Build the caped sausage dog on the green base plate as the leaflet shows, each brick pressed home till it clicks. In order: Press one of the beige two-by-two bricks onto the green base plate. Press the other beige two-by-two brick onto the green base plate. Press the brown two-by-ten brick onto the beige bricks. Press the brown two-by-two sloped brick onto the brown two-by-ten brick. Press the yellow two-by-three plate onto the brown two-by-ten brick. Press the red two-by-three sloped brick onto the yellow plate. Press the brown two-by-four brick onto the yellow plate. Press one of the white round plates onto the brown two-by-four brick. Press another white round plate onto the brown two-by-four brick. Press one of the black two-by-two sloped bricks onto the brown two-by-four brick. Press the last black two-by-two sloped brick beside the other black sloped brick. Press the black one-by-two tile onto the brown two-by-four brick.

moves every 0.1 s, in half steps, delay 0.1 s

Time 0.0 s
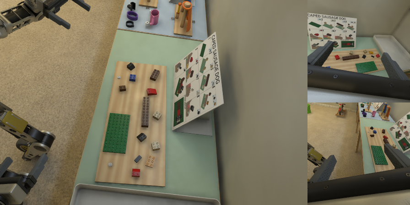C555 R427666311515533593593464498110e363693253 L449630426587530461459500409110e382670487

hold
B504500502
B515500509
B529500517
B542501524
L503502501 B551502529
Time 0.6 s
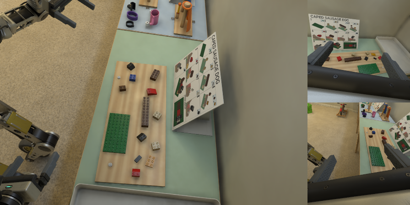C555 R438666313512533594593463501110e372693253 L455629428588530464462500407110e385670487

B557502533
R501500502 B559502535
B556501533
B550501530
B541501524
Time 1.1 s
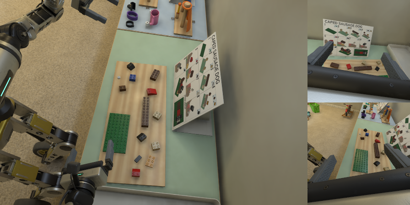C555 R475666323500533594592464513110e416693255 L478630439592530475474500403110e400670489

B530501517
L499498498 B516501509
hold
L496498500
R499500498
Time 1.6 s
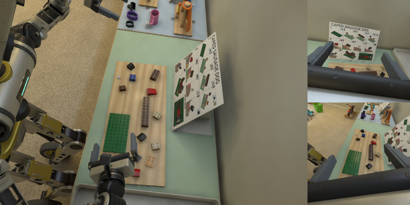C555 R487666327496533594592464517110e437693258 L485630444593530479479500402110e407670490

hold
hold
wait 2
L502502499
L504504500498500501500
L509508500497502504500e508506498
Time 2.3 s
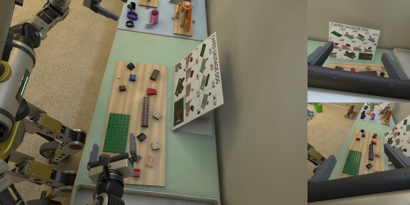C555 R487666327496533594592464517110e436693258 L485630444593530479478500402110e406670490

L515512499494504506500e511508496
L520516496492504507500e513508495
L525522491493504508500e516510496
L530528488491506509500e519512494
L535532485490508510500e522514490
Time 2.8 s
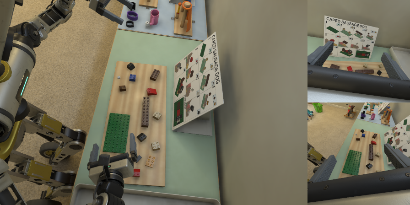C555 R487666327496533594592463517110e436693258 L491635442590534474475492403110e409672489

L538536482489508513500e528514489
L541540475490510515500e532514487
L544546467490512515500e534512486
L544550460493512515500e537512484
L544554455493512517500e541510482
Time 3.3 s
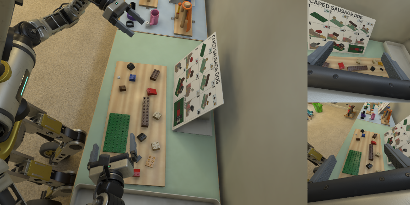C555 R487666327496533594592463517110e436693258 L502646435582543462468479408110e417675486

L545556448494512519500e542506481
L543560440496514518500e544502481
L540562435501514518500e547502477
L536566432502514517500e546498475
L532566433505516518500e544492476
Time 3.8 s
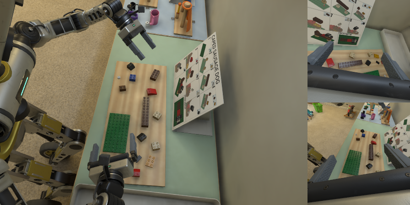C555 R487666327496533594592464517110e436693258 L514663419568555451461471413110e430677480

L527568433509514516500e544488476
L524570435512514514500e542484477
L519570439515514515500e543484474
L516566446517512514500e542482473
L514564454517510511500e537478475
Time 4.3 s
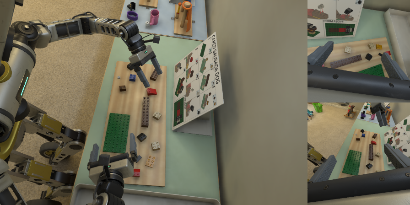C555 R487666327496533594592463517110e436693258 L521682401551570450453474416110e442674473

L511562462519508510500e534478475
L510560472521508509500e530476477
L509554479520508507500e527476478
L508548486519506506500e523476480
L508544493520504503500e520478482
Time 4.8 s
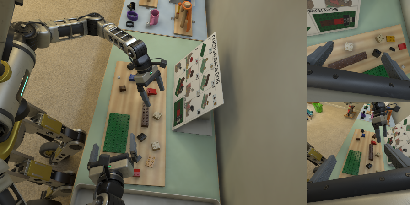C555 R487666327496533594592464517110e436693258 L524698393541582460448485416110e452667466

L508538498519504501500e518478483
L507530501515504503500e516480484
L507524505513502502500e510484490
L506518506512502500500e509486491
L505514504509500500500e504490495
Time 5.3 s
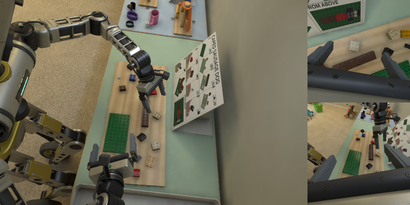C555 R487666327496533594592464517110e436693258 L526707393538588472446497416110e456662462

L504508503504500500500e504494495
hold
hold
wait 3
L497500499
hold
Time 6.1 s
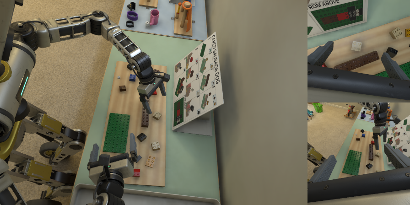C555 R487666327496533594592464517110e436693258 L527709393538589475446500416110e457660461

hold
L501506502500500500460
L499526503500498500460
L497550504500496500460
L497558504500498500478
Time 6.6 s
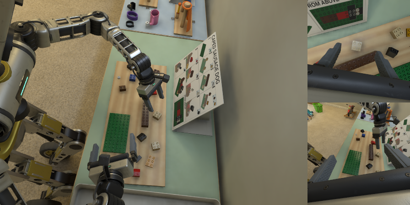C555 R487666327496533594592463517110e436693258 L526711393538589475446500416070e457661461

L499552503500498500500
L501530502
L500510500
hold
hold
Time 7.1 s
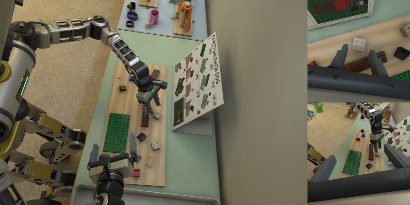C555 R487666327496533594592464517110e436693258 L526722394539589476448500415048e456666460

L507514496
L512528493
L513534491
L514532492
L512526493
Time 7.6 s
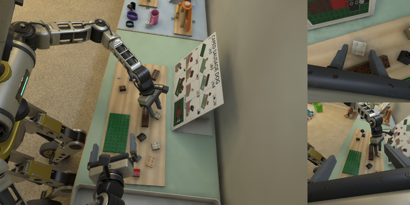C555 R487666327496533594592464517110e436693258 L528727392538589476448500415048e458669458

L509518495
L504508495
L502504499
hold
hold
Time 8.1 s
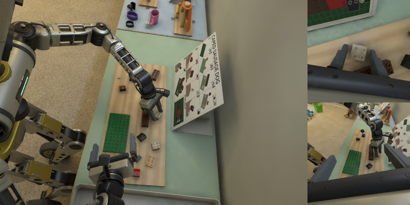C555 R487666327496533594592464517110e436693258 L530731391538589476448500415048e459671455

L500500500500500500460
L500500500500500500460
L500500500500500500460
hold
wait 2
L498474501500494500500
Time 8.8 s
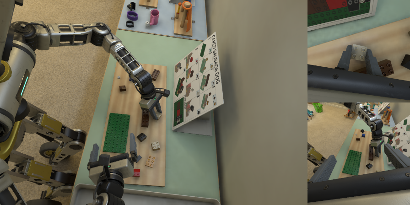C555 R487666327496533594592464517110e436693258 L530731391539589476447500415031e459671455

L490450499500488500500
L460448494502480499500
L428466489502472499500
L407486485500470500500
L396502481499470503500e491504512
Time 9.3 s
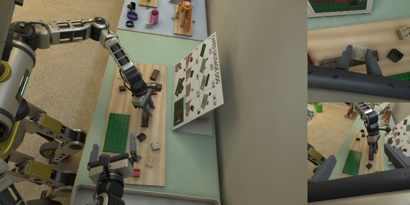C555 R487666327496533594592464517110e436693258 L519721390543589484463501407031e457667459

L394510481501470502500e496508505
L395512482500470500500
L402518483500472500500
L416522484501476502500
L447526490501486502500
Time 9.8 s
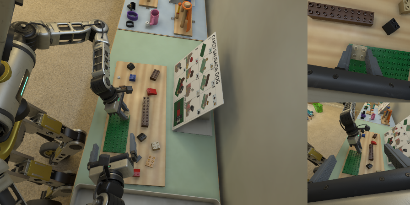C555 R487666327496533594592464517110e436693258 L491724385546589495490500401031e456671460

L477526496501494502500
L493516499
L497506499
hold
hold
L502502499
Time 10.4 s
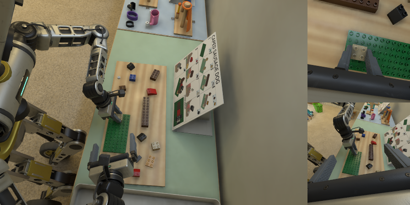C555 R487666327496533594592463517110e436693258 L486728384545589498495501400031e456675457

L503502501
L501504502
L500506500
L500510500
L500512500
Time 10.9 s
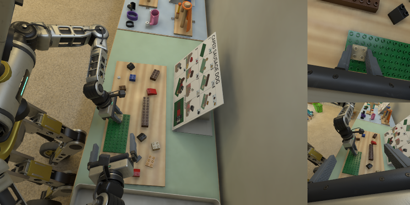C555 R487666327496533594592463517110e436693258 L486729384546589498495501400031e456676457

L498518501
L498520501499500503500
hold
hold
L498510501499500503500
L498502501
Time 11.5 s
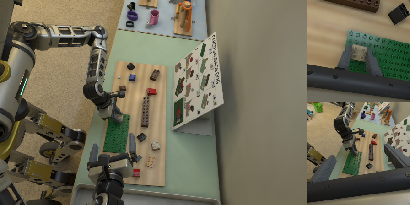C555 R487666327496533594592463517110e436693258 L486730384546589498495500400031e455676457

L498500501
hold
hold
hold
L500500500500498500512
hold
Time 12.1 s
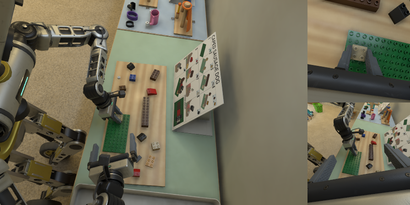C555 R487666327496533594592464517110e436693258 L486730384545589498495500400031e455676457

L500500500500500500500
hold
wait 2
R517494493 L503474496500498500500e510482497
R535488485 L510450492500494500500
R552484478 L532450471500488500500
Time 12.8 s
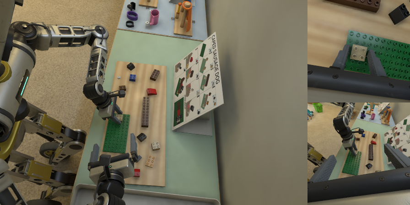C555 R488665327496533594592464517110e437693258 L486728384546589498496500400043e456675457

R562480475 L557464451500484500505
R567478473 L575482436500482500500
R564480474 L581500431500482500500
R550484479 L583506430500484500500
R537488484 L581506431499484498500
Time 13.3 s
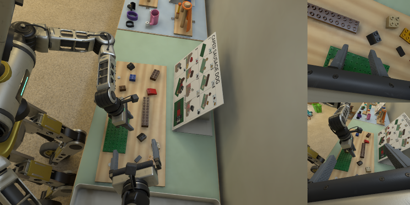C555 R505660320495533594592464517110e449684262 L502720371545589505510500401048e465672439

R519494494 L575506434499486498500
R506498499 L569506439499488498500
L553504455499490498500
L536502469499494498500
L521500484
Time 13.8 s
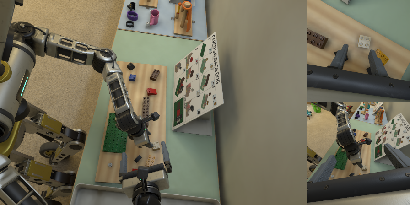C555 R510658318496533594592464517110e452681264 L521721354543589511524500403048e468671414

hold
hold
hold
L508516502500498500500
L514530504
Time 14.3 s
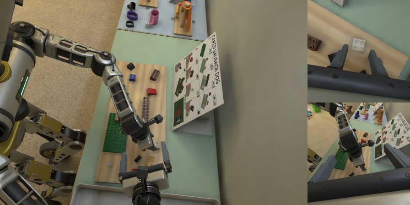C555 R510658318496533594592463517110e452681264 L524721352544589511524500403048e468670411

L516536505
L516534505
L514526504
L508518502
L504510503
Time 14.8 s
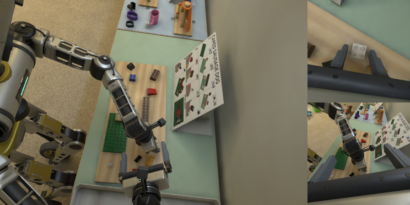C555 R510658318496533594592464517110e452681264 L528730353544589511525500403048e467673409

L503504501
hold
hold
L500500500500500500460
L500500500502500499460
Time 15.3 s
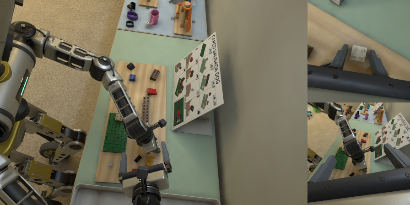C555 R510658318496533594592464517110e452681264 L528731353544589511525500403048e467674408

L500500500502500499461
L500500500500500500500
hold
hold
L491478500500504500500
L477458499500510500500
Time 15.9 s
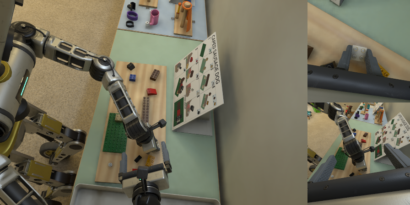C555 R510658318496533594592464517110e452681264 L528731353544589512525500403031e467674408

L449458498500514500500
L419472498500514500500
L401484497500516500500
L394492498501516502500
L393496499501516502500
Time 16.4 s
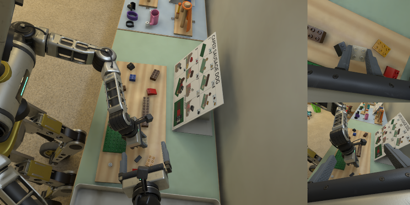C555 R510658318496533594592464517110e452681264 L512722353546589505512500401031e468672420

L396500497501516502500
L411514496501516502500
L431528499501516502500
L462532500
L486528499500504500500
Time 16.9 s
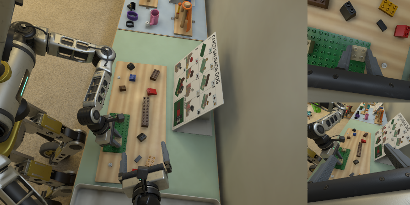C555 R510658318496533594592464517110e452681264 L487724353546589499497500400031e466676425

L499518498
hold
hold
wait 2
L500502500
L500504500
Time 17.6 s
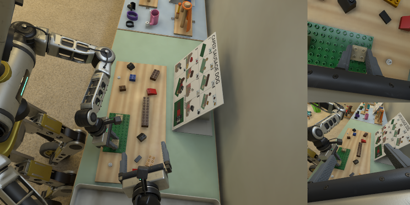C555 R510658318496533594592464517110e452681264 L485728352546589498495500400031e466678425

L500506500
L500510500
L500514500501500502500
L500518500
L500520500
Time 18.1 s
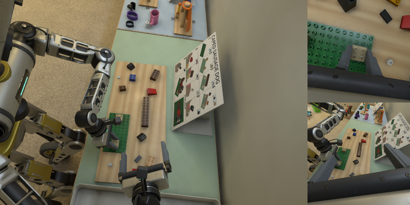C555 R510658318496533594592463517110e452681264 L485729352546589498495500400031e465679425

L500520500
L500518500
L500510500
L500504500
L500502500e504492498
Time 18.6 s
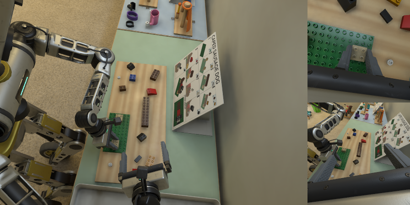C555 R510658318496533594592463517110e452681264 L485730352546589498495500400031e465679425

hold
hold
L500502500500500500512
hold
L500500500
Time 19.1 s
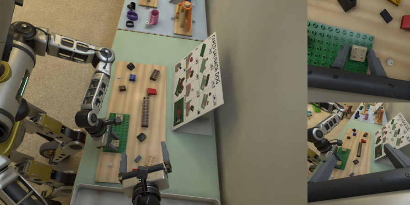C555 R510658318496533594592464517110e452681264 L485730352546589498495500400043e466678425

hold
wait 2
L500486500500506500500
L503474501500514500500
L506472506500524500500
L510476515501530502505
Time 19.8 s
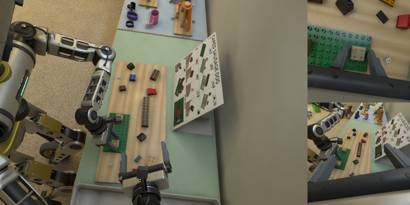C555 R510658318496533594592463517110e452681264 L485726353546589494488500401043e466676427

L518482524501534502500
L524488532500536500500
L529494541500536500500
L528498544500536500500
L528500544500536500500
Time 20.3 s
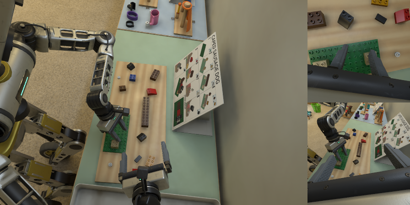C555 R510658318496533594592463517110e452681264 L491722361541589481456501410048e465670442

L527500542501536502500
L527502542501536502500
L527502542500536500500
L526500543500536500500
L526500543500536500500
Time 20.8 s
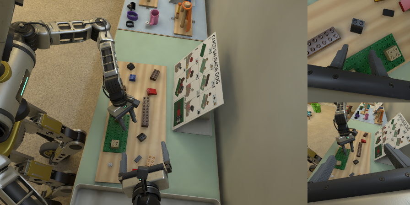C555 R510658318496533594592464517110e452681264 L499723373531589468428500430048e459666457

L527500542500536500500
L528500544501536502500
L527500545501536502500
L526502543500536500500e492494511
L526502543502538499500e495494507
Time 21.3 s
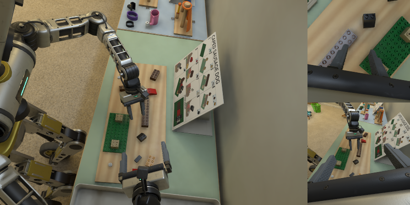C555 R510658318496533594592464517110e452681264 L506723385518590460409499458048e454664464

L527500545502538499500
L526500543500536500500
L522502540500534500500
L518500533500528500500
L513500525502522499500
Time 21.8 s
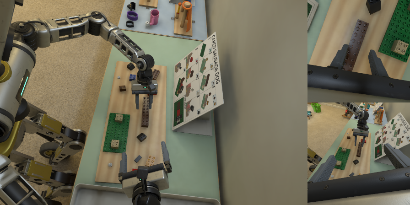C555 R510658318496533594592464517110e452681264 L513723397504590456400500491048e454664464

L511500517502516499500
L508500514500510500500
L505500509500506500500
L502502504
hold
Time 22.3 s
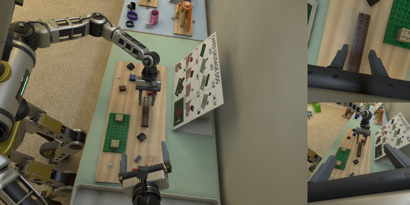C555 R510658318496533594592464517110e452681264 L515723400499590456400500502048e455664463

hold
L501514493
L501528486
L499534482
L500532484
L500526487
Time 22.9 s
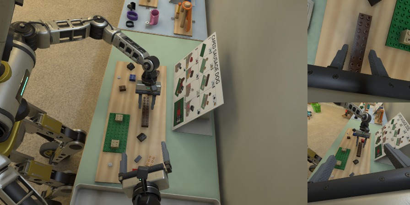C555 R510658318496533594592464517110e452681264 L515728398499590456400500502048e456667461

L500518491
L500510496
L501506497
hold
L500500500
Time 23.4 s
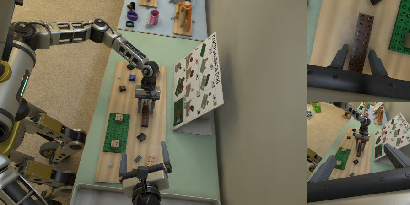C555 R510658318496533594592463517110e452681264 L515732396499590456400500502048e457669459

L500498500500500500460
L500500500500500500460
L500500500500500500460
L500500500500500500490
L500500500500500500490
L500500500500500500490
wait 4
L495480496
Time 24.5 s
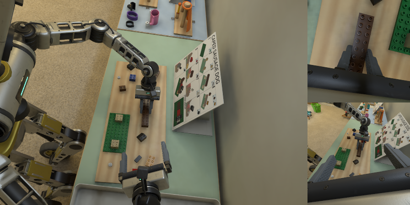C555 R510658318496533594592464517110e452681264 L515732395499590456400500502031e457669459

L487460489
L466456471
L445466450500502500500
L432478439
L431486435500502500500
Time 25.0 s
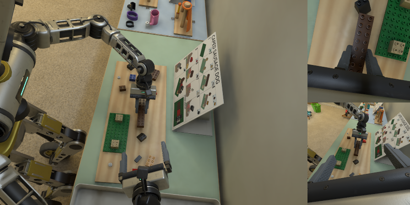C555 R510658318496533594592464517110e452681264 L508724389499590456400500502031e456665461

L427490433e506490494
L428490435500502500500e511490487
L436496441e512496484
L445504450498502501500
L465514469
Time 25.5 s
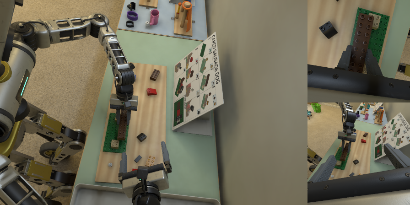C555 R510658318496533594592463517110e452681264 L489721371499590457400501504031e458663460

L486518487
L496514497500502500500
hold
L500500500
hold
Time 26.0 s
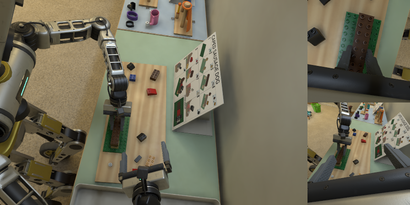C555 R510658318496533594592463517110e452681264 L484724367498590456400500505031e459665458

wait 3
L500502500
L500506500
L500508500
L500512500
L500520500501500502500
L500528500503500501500
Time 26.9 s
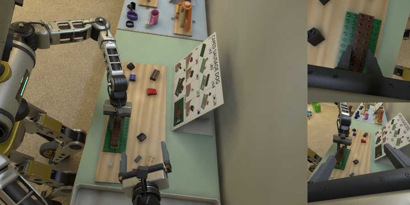C555 R510658318496533594592463517110e452681264 L484725367498590456400501505031e459666458

L500536500
L501532502
L501530502
L501518502
L501504502501500502500
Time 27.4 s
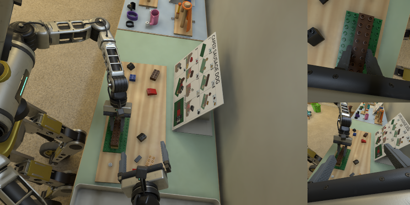C555 R509658318496533594592463517110e452681264 L484726367498590456400500505031e459666457

L500502500
L500502500
hold
hold
L500502500500500500512
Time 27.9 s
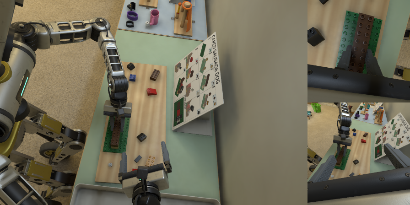C555 R510658318496533594592463517110e452681264 L484726367498590456400500505031e459666457

hold
hold
hold
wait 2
L500476509503496501500
L500454525503492501500
